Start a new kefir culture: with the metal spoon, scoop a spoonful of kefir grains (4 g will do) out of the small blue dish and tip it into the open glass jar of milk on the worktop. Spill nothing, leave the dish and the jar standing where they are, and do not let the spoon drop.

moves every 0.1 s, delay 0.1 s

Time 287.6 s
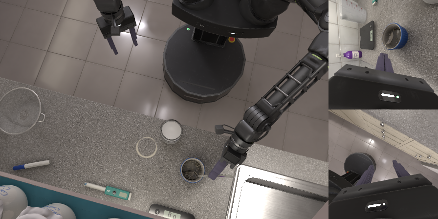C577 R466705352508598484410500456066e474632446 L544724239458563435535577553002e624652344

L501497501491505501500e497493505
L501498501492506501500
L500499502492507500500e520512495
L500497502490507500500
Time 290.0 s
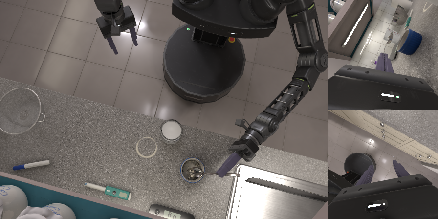C577 R466705352508598484410500456066e474632446 L549718241429488430482598502002e652731353

hold
hold
hold
hold
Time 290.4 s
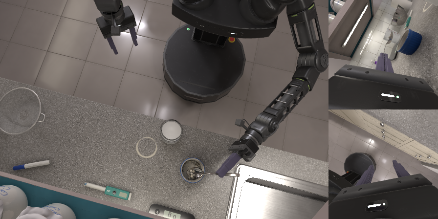C577 R466705352508598484410500456066e474632446 L549718241429488430482598502002e652731353

hold
hold
hold
hold
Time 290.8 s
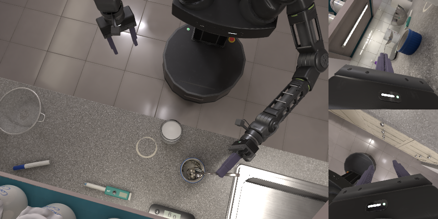C577 R466705352508598484410500456066e474632446 L549718241429488430482598502002e652731353

hold
hold
hold
hold
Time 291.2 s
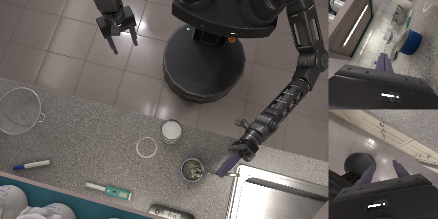C577 R466705352508598484410500456066e474632446 L549718241429488430482598502002e652731353

hold
hold
hold
hold
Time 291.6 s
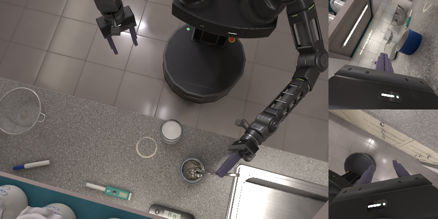C577 R466705352508598484410500456066e474632446 L549718241429488430482598502002e652731353

hold
hold
hold
hold
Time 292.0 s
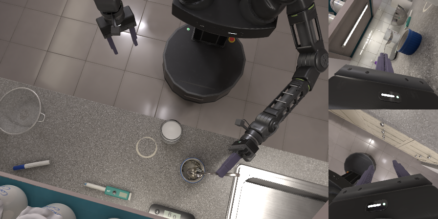C577 R466705352508598484410500456066e474632446 L549718241429488430482598502002e652731353

hold
L498494507500501500500
L494489513500502500500
L490485518500503500500
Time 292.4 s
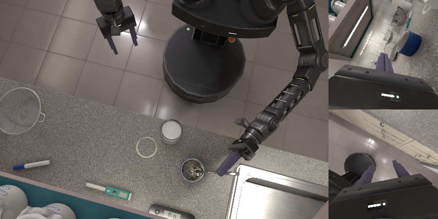C577 R466705352508598484410500456066e474632446 L548717242428489431482598502002e653731353

L488482522500504500500
L486481528500505500500e504500503
L483483533500505501500e501507505
L479489537499506501500e500510506
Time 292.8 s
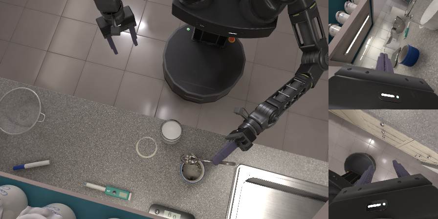C577 R466705352508598484410500456066e474632446 L543710253424489435483598504002e655729354

L479495537499506500500e499509506
L481500535499506497500e501504504
L483502531499506494500
L487503523498505493500
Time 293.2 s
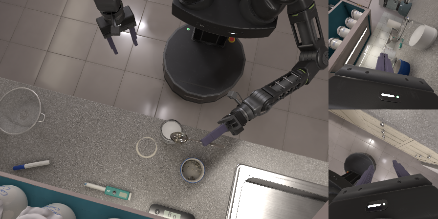C577 R466705352508598484410500456066e474632446 L533709270418492443487599504002e656733356

L492503515498503492500
L496502508499501495500
hold
hold
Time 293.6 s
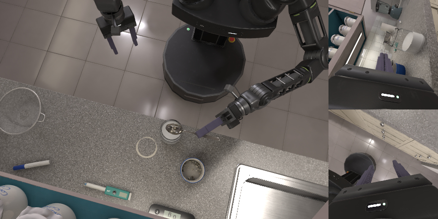C577 R466705352508598484410500456066e474632446 L530710274416497445495600502002e657729355

hold
L501493500498500492500
L501487500496500485500
L500485501495500482500
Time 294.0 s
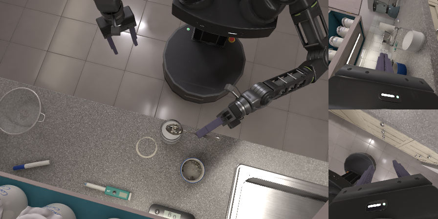C577 R466705352508598484410500456066e474632446 L530707274416505445506600499002e660719352

L500486501495500482500
L499486501496500482500
L497487502496500482500
L495488502496500482500
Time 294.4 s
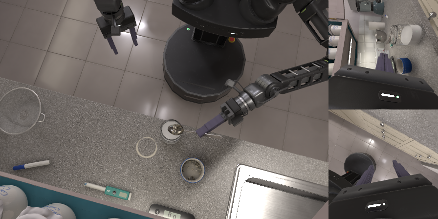C577 R467705352508598484410500456066e474632446 L529702274420524444534594492002e660692346

L494489503496500482500
L492488503495500482500e481451498
L490486503495500482500e477457499
L489487504496500482500e474461500
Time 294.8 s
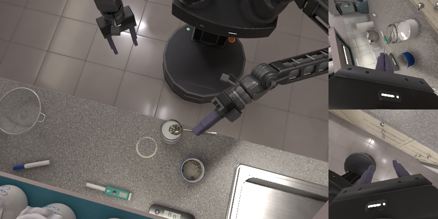C577 R466705352508598484410500456066e474632446 L525697275430541442558580486002e652670345

L489488504496500482500e472468500
L488489505495500483500
L487490505495500483500
L488492504496500483500
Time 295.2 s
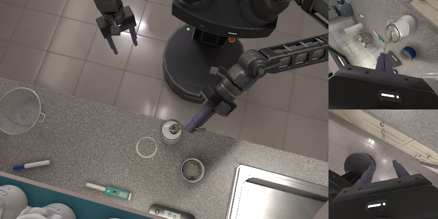C577 R466705352508598484410500456066e474632446 L520692276443555439578560481002e639657345

L489493504497500485500
L494495503498500492500
L499497502499500498500
hold
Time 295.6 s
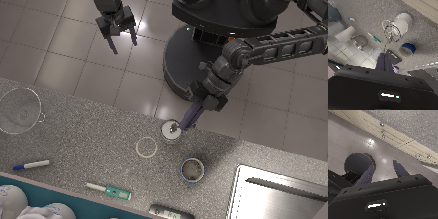C577 R466705352508598484410500456066e474632446 L516690277451560437585548479002e631653345

hold
hold
hold
hold
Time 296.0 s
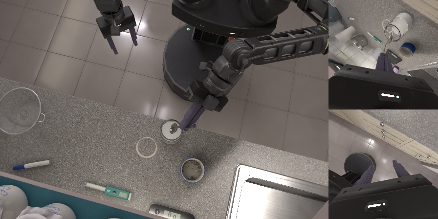C577 R466705352508598484410500456066e474632446 L516690277451560437585548479002e631653345

hold
hold
hold
L506487497503496503500
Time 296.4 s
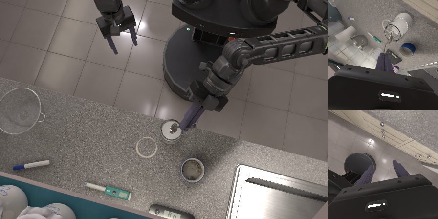C577 R466705352508598484410500456066e474632446 L516690277451560437585548479002e631653345

L512477492507491507500e502498501
L520482482510488510500e505504499
L527495470512487511500e507509497
L529504466514487511500e505512494
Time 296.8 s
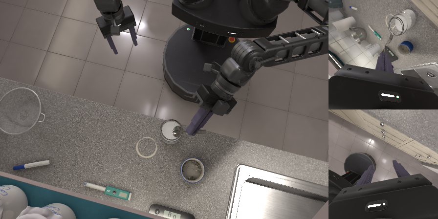C577 R466705352508598484410500456066e474632446 L524684269453563438580561501002e633655345

L528510467515487510500e502515492
L526515469516487509500e497517490
L525517470517488508500
L523519471518489507500
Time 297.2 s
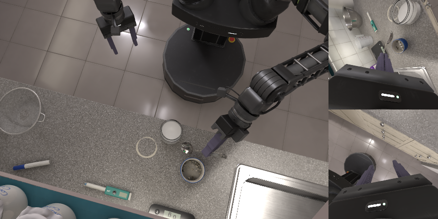C577 R466705352508598484410500456066e474632446 L535689256455570445569567528002e633660342

L521521472518491507500
L519524474518492506500
L516526478516493504500
L510525487510496502500
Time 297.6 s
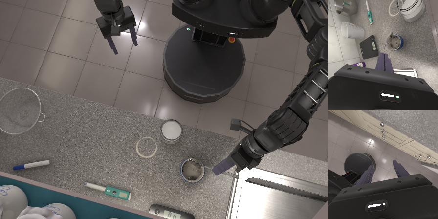C577 R466705352508598484410500456066e474632446 L543700243453579461557561555002e624668337

L505523496
L503513500500499500500
hold
hold
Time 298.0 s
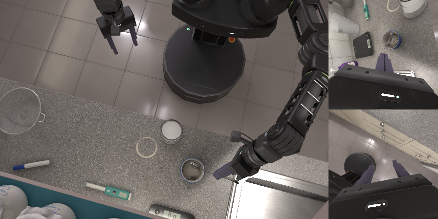C577 R466705352508598484410500456066e474632446 L545708241454581464555558560002e620673336

L501505500
L501512500
L501516500
L502518500e505514497
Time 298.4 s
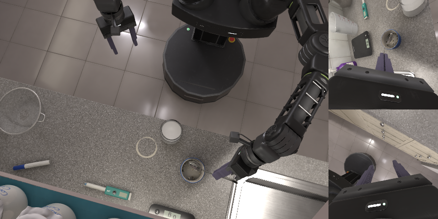C577 R466705352508598484410500456066e474632446 L545712241454581464555558560002e621674335

L501518500e503513497
L501516500
L500512501
L500509501
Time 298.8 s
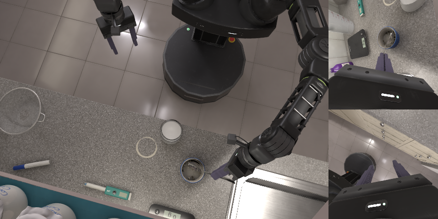C577 R466705352508598484410500456066e474632446 L545720240454581464555558560002e623678335

L501506501
L501505502
L499504501500500503500
L498503498500499505500
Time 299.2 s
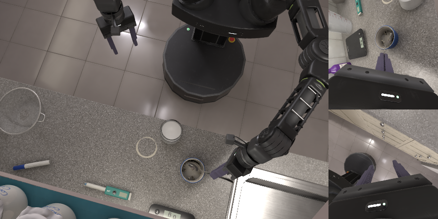C577 R466705352508598484410500456066e474632446 L545723240452580464554559560002e625680334

L497503497499499505500
L497503498499499506500
L499503500498496505500
L501501500497492503500
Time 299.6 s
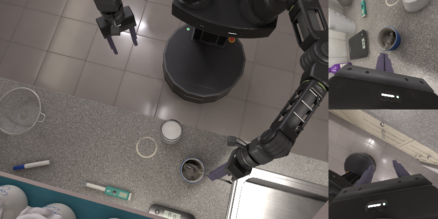C577 R466705352508598484410500456066e474632446 L543725239447575461546564561002e629683334

L502501501497491502500
L502501502497491501500
L502500502497491501500
L501500502497490501500e506494502
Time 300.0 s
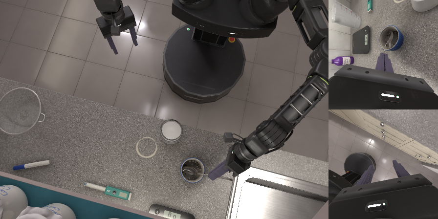C577 R466705352508598484410500456066e474632446 L544725239451571450535569564002e635680336

L501499502500488499500
L502498503503486497500
L502497503505485496500
L503497504505484496500
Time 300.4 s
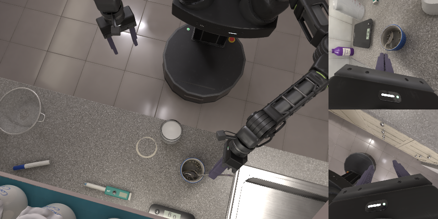C577 R466705352508598484410500456066e474631446 L544725240461573444525567570002e633676336

L504497507502484496500
L504498509500483496500
L503498510500483497500
L502499510500484498500e484493501
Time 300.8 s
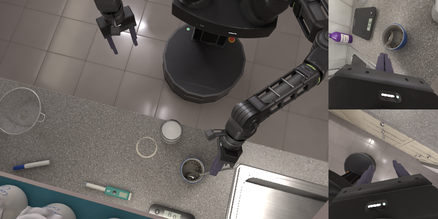C577 R466705352508598484410500456066e474631446 L545724243480576439509564576002e626669337

L501499510500484498500e483498500
L501499509500483498500
L500499509500483499500
L499499508499486499500e477495502
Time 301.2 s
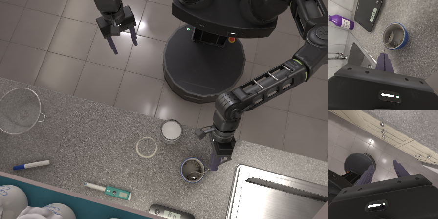C577 R466705352508598484410500456066e474632446 L545724247498576435491564576002e619667337

L500499502498498498500e492491504
L503499496496511497500
L505500494495516498500
L503500494494517498500
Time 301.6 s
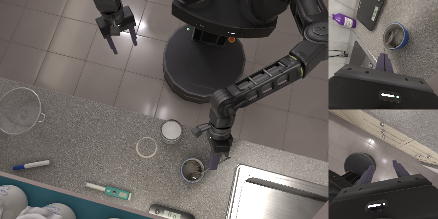C577 R466705352508598484410500456066e474632446 L546723247498573432495568573002e617663339

L502500494494517498500
L501500494494517499500
L501500493494516500500
L500500493494516500500
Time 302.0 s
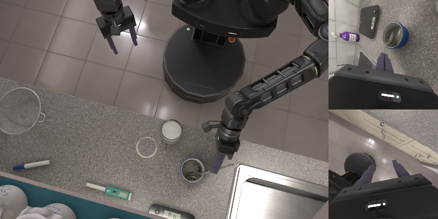C577 R466705352508598484410500456066e474632446 L546724243479565427516576564002e629663340

L499500493494517500500e518508500
L498500493494517500500e517510500
L498501493493516501500
L498501494493515502500
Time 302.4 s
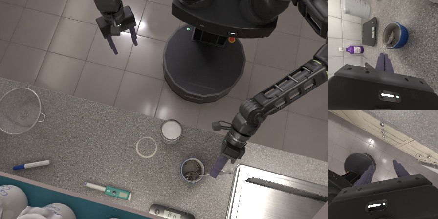C577 R466705352508598484410500456066e474632446 L545724240462559429529580552002e635665340

L499500496493511503500
L501500499492507503500
L501500501491506503500
L501500501491505504500e520530499
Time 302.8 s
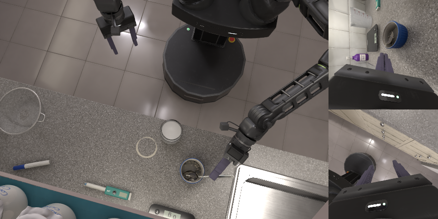C577 R466705352508598484410500456066e474632446 L545725238448548429533588535002e642671341

L502500501491505506500
L504500500491505507500
L503500501491505508500
L502501501491504508500
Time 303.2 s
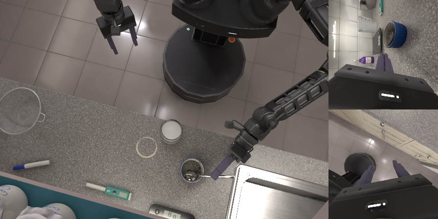C577 R466705352508598484410500456066e474632446 L545725238440535428528593523002e649683341

L502500500490504508500e512557508
L502500500489504508500
L503500500488504507500
L503499500488504507500
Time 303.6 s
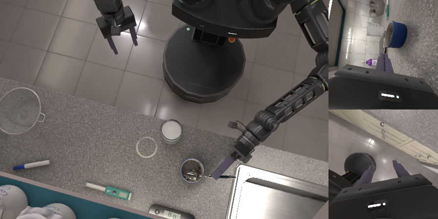C577 R467705352508598484410500456066e474632446 L546726238431514429517599504002e655710345

L502497502491503506500
L502494504494502504500
L504495507498500506500
L505496509503500510500
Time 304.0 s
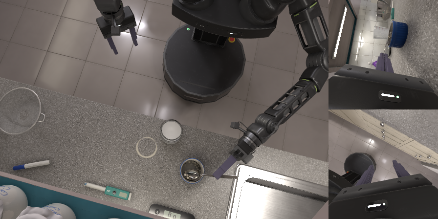C577 R466705352508598484410500456066e474632446 L548725240429502430508600495002e654722349

L505492508505499513500e497525512
L503488506505499514500e494525511
L502486503503500513500e492520508
L501485502501500511500e492515506
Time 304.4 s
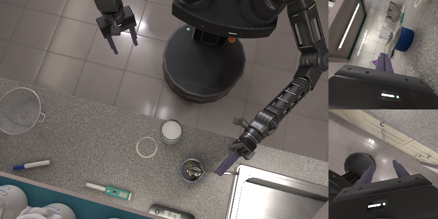C577 R467705352508598484410500456066e474632446 L549721242430494429491600501002e654730353

L502490501500500507500
L501496501500500503500
hold
hold
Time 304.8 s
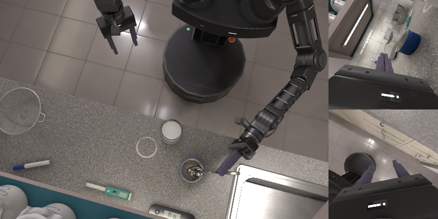C577 R467705352508598484410500456066e474632446 L549718242430489429482598502002e651734355

hold
hold
L499499502
hold
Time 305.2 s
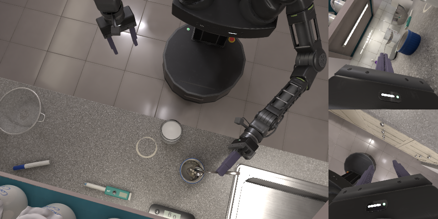C577 R466705352508598484410500456066e474632446 L549718242430489429482598502002e651734355

hold
hold
hold
hold
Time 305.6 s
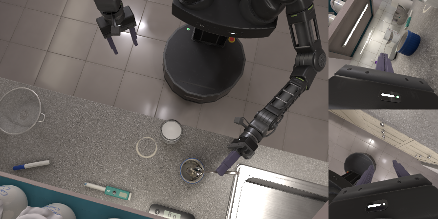C577 R466705352508598484410500456066e474632446 L549718242430489429482598502002e651734355

hold
hold
L497494506500501500500
L493489512500502500500
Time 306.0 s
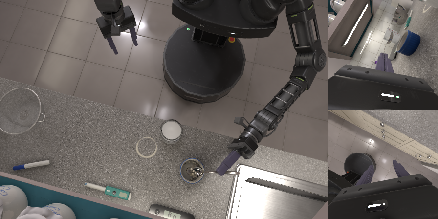C577 R466705352508598484410500456066e474632446 L549718242430489429482598502002e651734355

L491485517500503500500
L489483522499504500500
L485482527499505500500
L482482531500506501500e502501502
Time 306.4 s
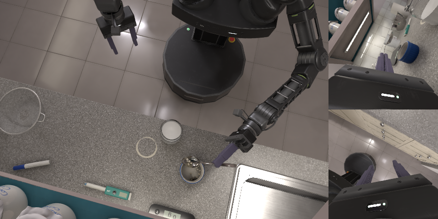C577 R467705352508598484410500456066e474632446 L544712251427489433482598502002e653733355

L480489534500507500500e501503503
L479496535499507500500e502503503
L480500533499507498500e503499501
L482502529499506494500e505493498
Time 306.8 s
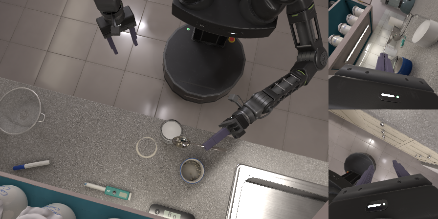C577 R466705352508598484410500456066e474632446 L535708265420489441483598504002e654735357

L487503521498504492500e506487495
L492503514498503492500
L496501508
hold
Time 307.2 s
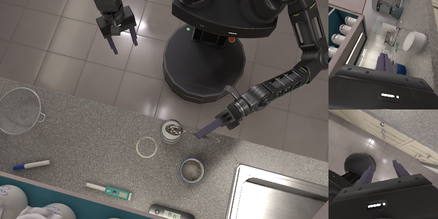C577 R466705352508598484410500456066e474632446 L530709273416496445494600502002e656731356

hold
L501499500
hold
hold
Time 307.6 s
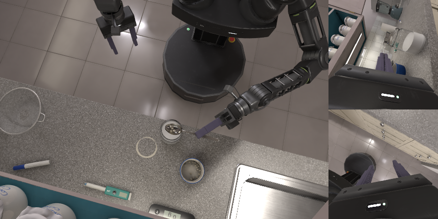C577 R466705352508598484410500456066e474632446 L530710273416496445494600502002e656730355

hold
L501499500
hold
L501499501
